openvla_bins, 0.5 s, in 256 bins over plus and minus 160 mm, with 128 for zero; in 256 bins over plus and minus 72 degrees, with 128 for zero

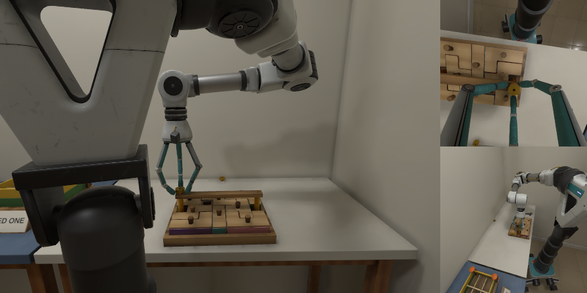R -117 124 635, 1 97 24, -93 -8 37, 32, tips 0 -23 199, 20 11 199, -19 11 200. Base. Camera 382, -1 -97 -24

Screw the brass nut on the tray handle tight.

128 128 128 128 129 128 41 128 129 128 127 128 128 130 127 127 128 128 128
